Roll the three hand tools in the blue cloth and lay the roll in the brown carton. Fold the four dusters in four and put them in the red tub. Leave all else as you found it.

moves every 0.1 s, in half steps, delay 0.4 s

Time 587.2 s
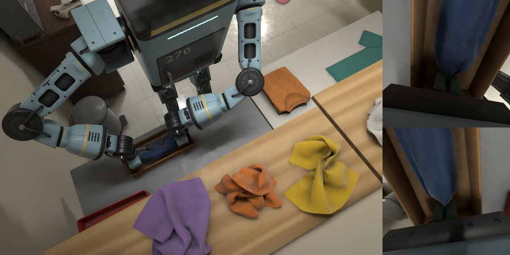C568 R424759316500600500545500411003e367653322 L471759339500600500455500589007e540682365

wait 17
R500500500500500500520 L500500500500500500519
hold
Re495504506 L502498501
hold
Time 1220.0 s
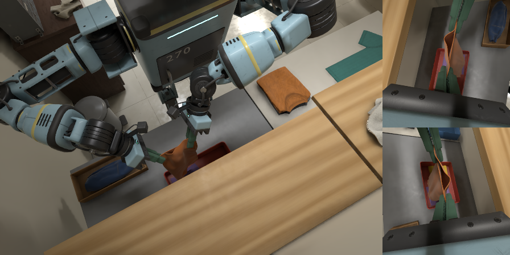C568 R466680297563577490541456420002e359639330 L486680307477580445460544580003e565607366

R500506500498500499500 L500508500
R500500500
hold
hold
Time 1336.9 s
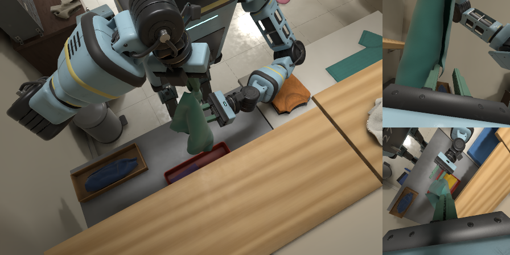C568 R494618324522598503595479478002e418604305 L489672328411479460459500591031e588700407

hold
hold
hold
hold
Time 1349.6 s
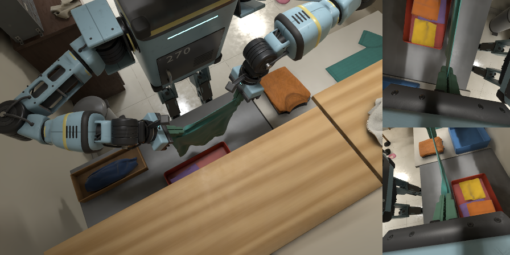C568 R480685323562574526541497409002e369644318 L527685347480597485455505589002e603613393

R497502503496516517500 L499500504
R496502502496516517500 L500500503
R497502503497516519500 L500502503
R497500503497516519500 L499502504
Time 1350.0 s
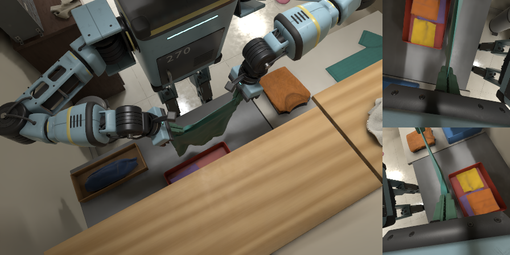C568 R480685324554582517529500404002e373642315 L527685347480597485455505589002e603613393

R497500503497516519500
R497500503497516519500 L499500504
R497502503499514517500
R497500500498510512500 Le496488502
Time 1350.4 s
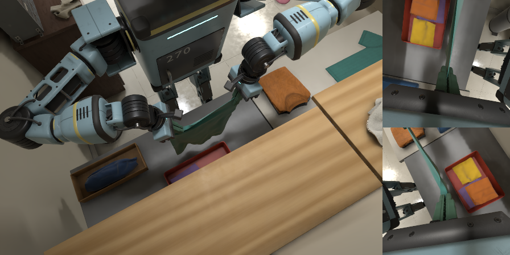C568 R480686324546588510519501402002e379641311 L526686348480597485455505589002e603614393

R497500500499504504500 L500500500
hold
hold
hold
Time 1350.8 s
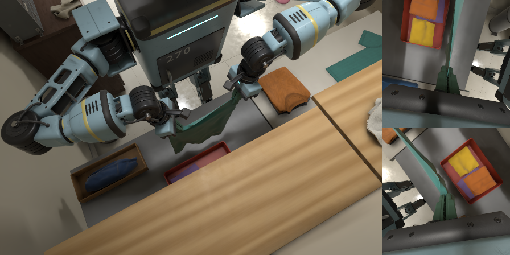C568 R480686325534594503506501400002e386638306 L526686349480597485455505589002e603614392

hold
hold
L502500501
hold
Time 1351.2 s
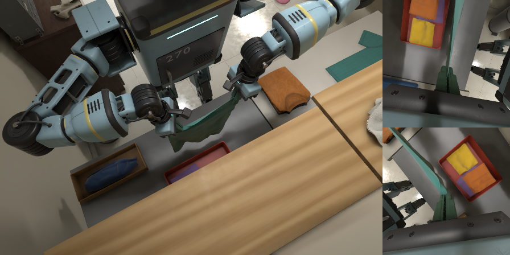C568 R479686325531595502503501400002e387638306 L526686348480597485455505589002e602612392

hold
hold
hold
hold
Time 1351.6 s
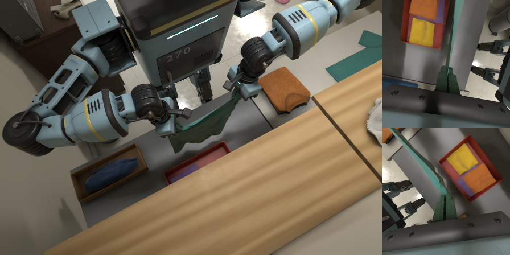C568 R479686325531595502503501400002e387638306 L526686348480597485455505589002e602612392

hold
hold
hold
hold
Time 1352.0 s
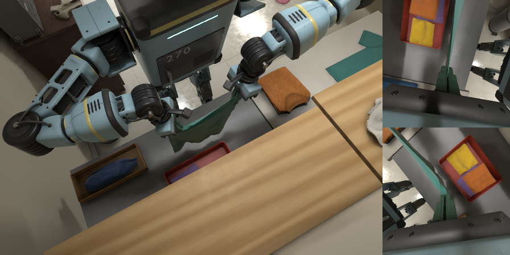C568 R479686325531595502503501400002e387638306 L526686349480597485455505589002e602612392

hold
R501512496503502500500 L503506497504498501500
R502524494504502501500 L505514494507498504500
R502528494506504502500 L504520493510500503500
R502526494507504501500 L502520494510500503500
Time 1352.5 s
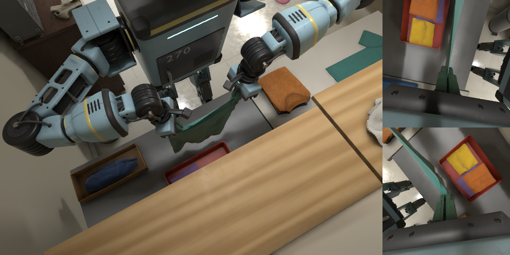C568 R479686325531595502503501400002e387638306 L526686349480597485455505589002e602612392

R501528496507504501500 L503522497509500505500
R501528496506504500500 L501522498510500506500
R501528498506502500500 L503524497510500503500
R501528498507502501500e500506500 L501526498510500503500
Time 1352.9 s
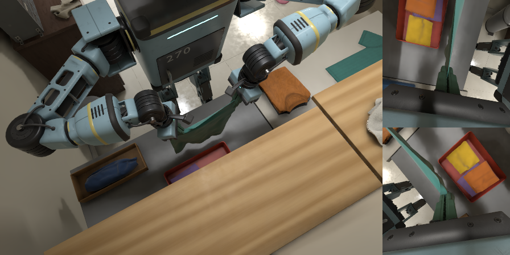C568 R480691324530595504501504400002e388640306 L526690347478597490455499589002e602615391

R500528500508502499500 L500526500509500505500
R499526502508500499500 L502526501507500504500
R496524505508500499500 L499524504507500504500
R495522506508500499500 L495522509509500505500
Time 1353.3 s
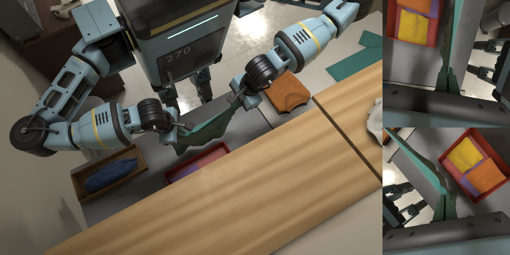C568 R480697324531595508498509400002e387643306 L526695347474597497455490589002e603620389

R491518514507500501500 L493518515509500505500
R489516522510502501500 L490516521509500505500
R487516525510502501500 L489514525509500505500
R488516524507500501500 L488516527510500503500
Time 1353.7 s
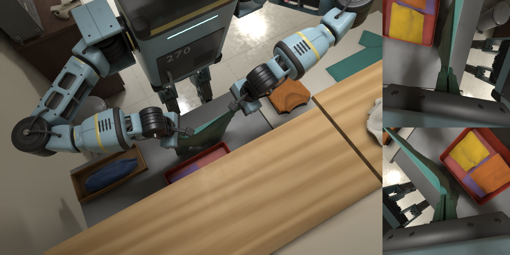C568 R480702324531594514498516401002e387645306 L526700347471596503456483588002e603625388

R489516522507500501500 L488516524507500504500
R489516519506500502500 L490518521506500502500e498506496
R489518519506500502500 L492518519506500502500
R489520519506500502500 L490518518506500502500
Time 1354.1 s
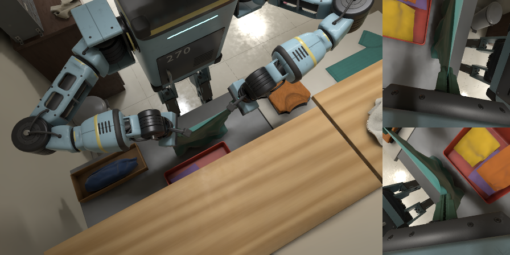C568 R478706329531593520497522403002e384648308 L524704352467594510456476587002e603629387

R490520518505500504500 L490518518506500502500
R490518518505500504500 L492518519506500502500
R490520518506500502500 L492520519505500504500
R491520516506500502500 L491520516505500504500
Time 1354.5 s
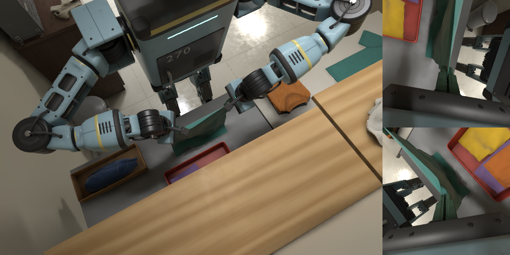C568 R476709333530592524497526404002e383650309 L522707356466593514457471586002e603631386

R491520516505500504500 L491520516506500502500
R491520516503500503500 L493520518504500501500
R491520516503500503500 L493520518504500501500
R490520515503500503500 L491520516
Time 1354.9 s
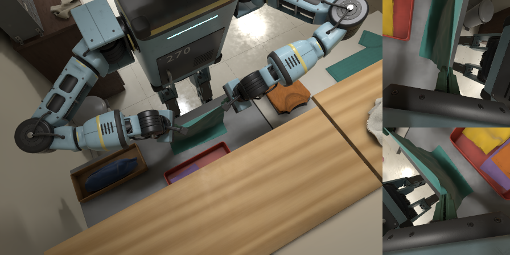C568 R474714337528592528496531405002e382652309 L520712360463591518458467584002e603635386

R491522516504500501500 L493522515503500503500
R491522516504500501500 L493522515505500504500e497512497
R491522514503500503500 L493522515
R493520512503500503500 L494520513504500501500
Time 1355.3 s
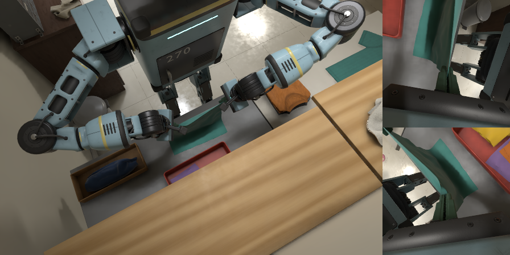C568 R472718340527591531495533406002e382654310 L518716363462590521458463583002e602638385

R495514509 L497514510
hold
hold
hold
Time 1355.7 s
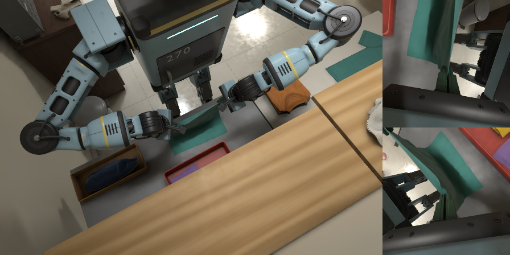C568 R470723344526591533495535407002e382656311 L516721367461589523459461582002e602641384

hold
hold
hold
hold
